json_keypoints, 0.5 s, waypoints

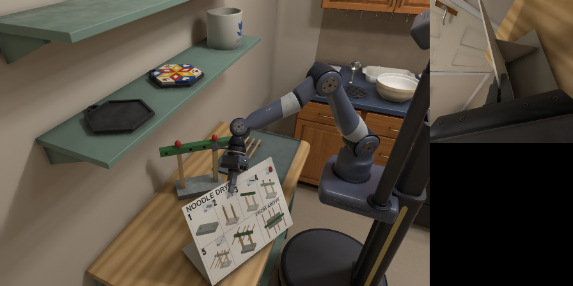R 450 459 1104, -13 70 -71, 78 -37 -51, 3. Base. Camera 142 1182 1865, 37 -73 -58, -90 -44 -2
{"arm": {"points": [465.7, 375.7, 1188.5, 441.4, 463.3, 1109.4, 459.1, 454.8, 1097.8]}, "base": [0.0, 0.0, 0.000]}

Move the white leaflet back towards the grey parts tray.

{"arm": {"points": [483.6, 379.6, 1190.2, 433.1, 454.5, 1110.7, 450.4, 452.4, 1100.2]}, "base": [0.0, 0.1, 0.000]}
